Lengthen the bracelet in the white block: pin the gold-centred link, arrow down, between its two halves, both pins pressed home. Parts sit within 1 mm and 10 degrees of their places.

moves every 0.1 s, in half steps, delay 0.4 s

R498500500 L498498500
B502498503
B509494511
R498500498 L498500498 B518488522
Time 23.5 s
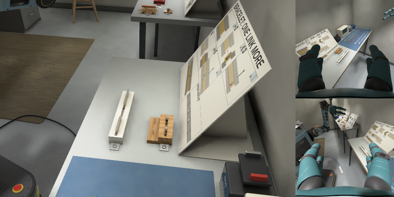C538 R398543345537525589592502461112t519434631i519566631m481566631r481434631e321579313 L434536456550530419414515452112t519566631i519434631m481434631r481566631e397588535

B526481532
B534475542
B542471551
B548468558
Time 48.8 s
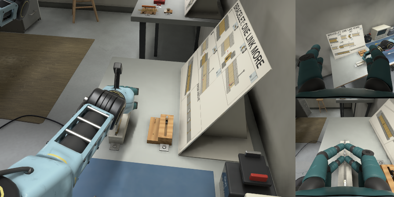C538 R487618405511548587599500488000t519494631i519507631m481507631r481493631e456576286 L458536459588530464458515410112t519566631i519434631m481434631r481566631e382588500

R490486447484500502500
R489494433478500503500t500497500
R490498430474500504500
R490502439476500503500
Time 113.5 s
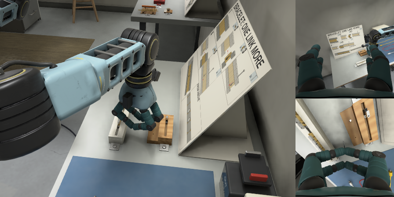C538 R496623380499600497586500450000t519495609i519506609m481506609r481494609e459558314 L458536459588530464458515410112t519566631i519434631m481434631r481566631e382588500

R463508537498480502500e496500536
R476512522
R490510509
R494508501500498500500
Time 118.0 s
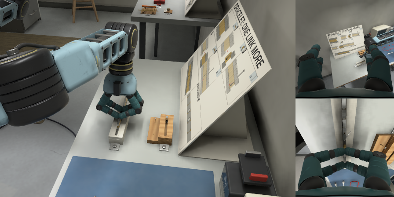C538 R485627391498599483599500488000t519494608i519506608m481507608r481494608e458560331 L458536459588530464458515410112t519566631i519434631m481434631r481566631e382588500

Rt500502500i500497499r500503499
hold
hold
R498482500500506500500t500501500i500498499m500498499r500502499
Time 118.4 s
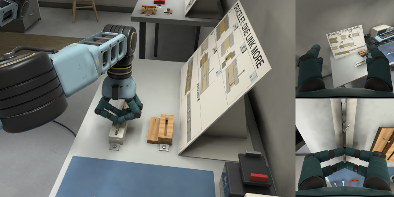C538 R485627388498599483599500488000t519494608i519506608m481507608r481494608e459559326 L458536459588530464458515410112t519566631i519434631m481434631r481566631e382588500

R497466505500514500500t500497500i500502500m500502500r500498500
R494462508500526500500t500494500i500506500m500506500r500494500
R492468508500538500500t500493500i500507500m500507500r500493500
R489480507500546500500i500506500m500506500r500494500
R491488506500550500500
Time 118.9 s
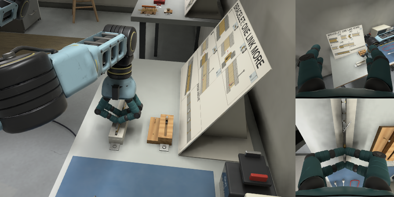C538 R485626387498599483599500487000t519494609i519506609m481506609r481494609e459559326 L458536459588530464458515410112t519566631i519434631m481434631r481566631e382588500

R491494506500552500500
R491496506500552500500
R492498508500552500500e496496511
R492498508500552500500
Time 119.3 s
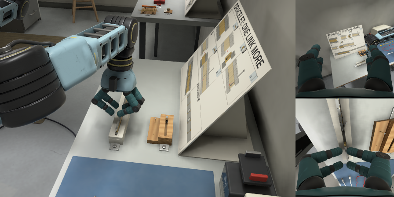C538 R484621389495598483596500471009t519487609i519512609m481512609r481488609e458557327 L458536459588530464458515410112t519566631i519434631m481434631r481566631e382588500

R492498508498552500500
R492496508498552500500
R492498508498552500500
R494498510500552500500
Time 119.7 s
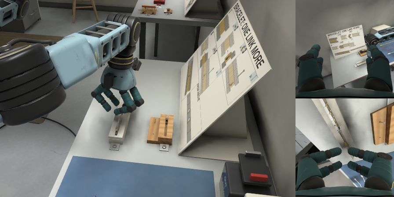C538 R482620390490598485584500445011t519486609i519514609m481514609r481486609e458557328 L458536459588530464458515410112t519566631i519434631m481434631r481566631e382588500

R494498510500552502500
R494498510500552502500
R494498510498552502500
R496498511498552502500
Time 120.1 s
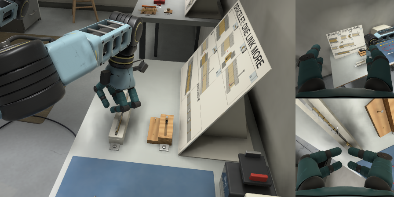C538 R481620392486598488565500424011t519486609i519514609m481514609r481486609e457556329 L458536459588530464458515410112t519566631i519434631m481434631r481566631e381588500

R496498511498552502500
R496498511500552502500
R496498509500552502500
R498498509500552502500
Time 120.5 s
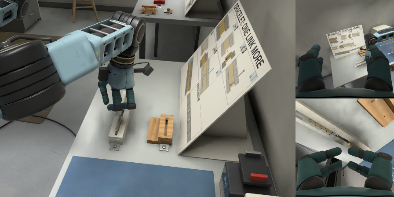C538 R481620394483598492542500409011t519486609i519514609m481514609r481486609e457556330 L458536459588530464458515410112t519566631i519434631m481434631r481566631e382588500

R498498511500552502500
R498498511501550504500
R500498510501550504500e498492498
R500498510501552504500
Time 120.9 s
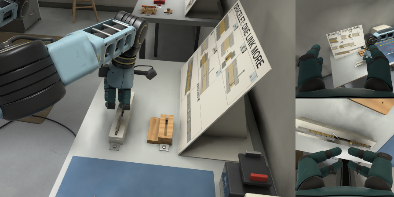C538 R480620396480598496515500401011t519486609i519514609m481514609r481486609e457557330 L458536459588530464458515410112t519566631i519434631m481434631r481566631e382588500

R500498508500552502500
R500498510500552502500
R502498510502552502500
R502498510503552503500
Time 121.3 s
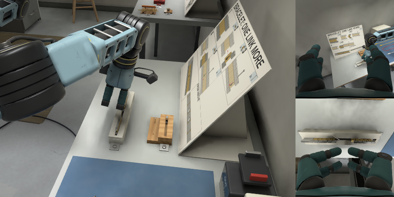C538 R480620398478597502488500401011t519486609i519514609m481514609r481486609e457556329 L458536459588530464458515410112t519566631i519434631m481434631r481566631e382588500

R504498507503552503500
R504498507503552503500
R504498507503552503500
R504498507502552502500
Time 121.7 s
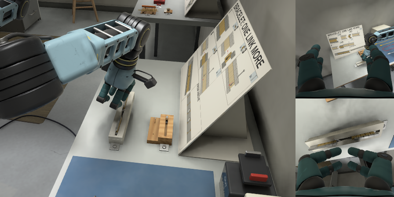C538 R481620400478597509461499408011t519486609i519514609m481514609r481486609e457555328 L458536459588530464458515410112t519566631i519434631m481434631r481566631e382588500

R504500507502552502500
R506500507502552502500
R506500507505550503500
R505500505505550503500
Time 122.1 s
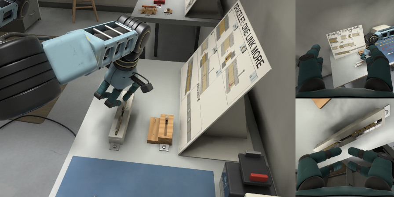C538 R482620402480597516437500423011t519486609i519514609m481514609r481486609e457553326 L458536459588530464458515410112t519566631i519434631m481434631r481566631e382588500

R505500505505552503500
R505500503504552501500
R505500503504552501500e489476496
R507500503504552501500
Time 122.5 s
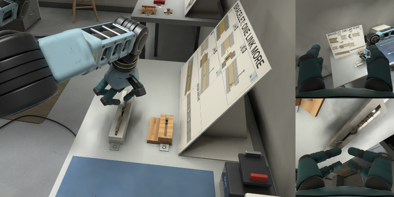C538 R483620404484596522418500443011t519486609i519514609m481514609r481486609e457552324 L458536459588530464458515410112t519566631i519434631m481434631r481566631e382588500

R507500503506552501500
R507500503506552501500
R508502500506550501500
R508502500506550501500
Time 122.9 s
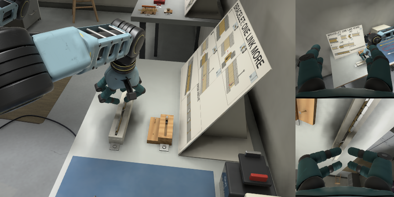C538 R484620405490595528405500468011t519486609i519514609m481514609r481486609e456549323 L458536459588530464458515410112t519566631i519434631m481434631r481566631e382588500

R508502498506550499500
R506502499506552499500
R505502497506552499500
R507504496506552499500
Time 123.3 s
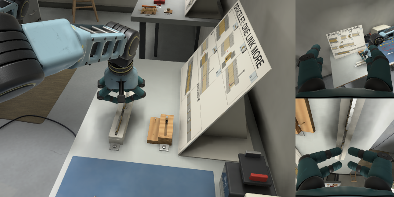C538 R485620406498595533400500495011t519486609i519514609m481514609r481486609e454545322 L458536459588530464458515410112t519566631i519434631m481434631r481566631e382588500

R507506496507552496500
R507508494507552496500
R505512495507550494500
R505514493507548494500
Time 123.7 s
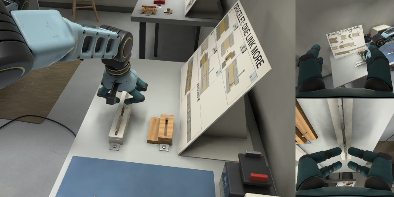C538 R487621406508594535403500523011t519486609i519514609m481514609r481486609e451540323 L458536459588530464458515410112t519566631i519434631m481434631r481566631e382588500

R503510493507536496500
hold
hold
hold
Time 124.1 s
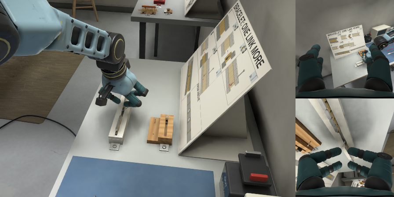C538 R489622405519592534412500548011t519486609i519514609m481514609r481486609e446535327 L458536459588530464458515410112t519566631i519434631m481434631r481566631e382588500

R500500498
hold
hold
hold
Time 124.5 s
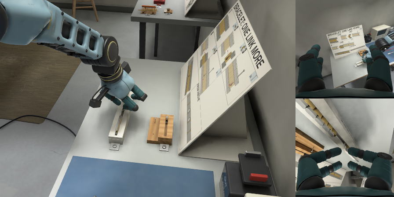C538 R489624405525591534421499561011t519486609i519514609m481514609r481486609e443532331 L458536459588530464458515410112t519566631i519434631m481434631r481566631e381588500

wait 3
R498506498
R498514498
R497518497
R497518497
hold
hold
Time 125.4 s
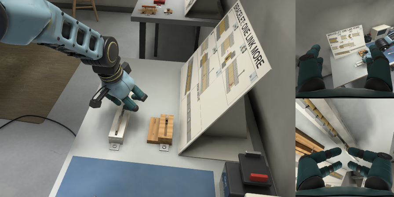C538 R489624405526591534421499562011t519486609i519514609m481514609r481486609e443532331 L458536459588530464458515410112t519566631i519434631m481434631r481566631e382588500

hold
R498500498
hold
hold
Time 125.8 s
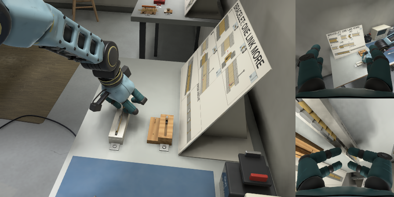C538 R489627405526591534421499561011t519486609i519514609m481514609r481486609e443533332 L458536459588530464458515410112t519566631i519434631m481434631r481566631e382588500

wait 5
R500502498
R499506496
hold
hold
hold
Rt500504501i500496501m500495500r500505500
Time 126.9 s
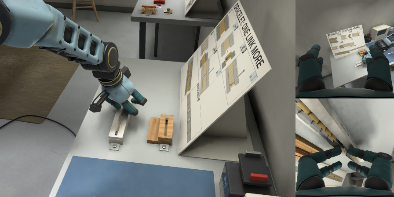C538 R489627405526591534421499561011t519486609i519514609m481514609r481486609e443533332 L458536459588530464458515410112t519566631i519434631m481434631r481566631e382588500

hold
R498504498t500504501i500496501m500495500r500505500
Rt500504501i500496501m500495500r500505500
Rt500504501i500496501m500495500r500505500
Rt500504500i500496501m500495500r500505500
Rt500501499i500500501m500499499r500501499
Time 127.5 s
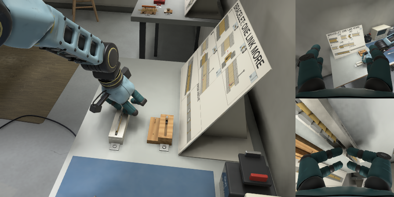C538 R489627405526591534421499561005t519490608i519511609m481511609r481489609e443533332 L458536459588530464458515410112t519566631i519434631m481434631r481566631e382588500

Rt500502498i500497499m500496497r500504497
Rt500503498i500496498m500495496r500505496
hold
hold
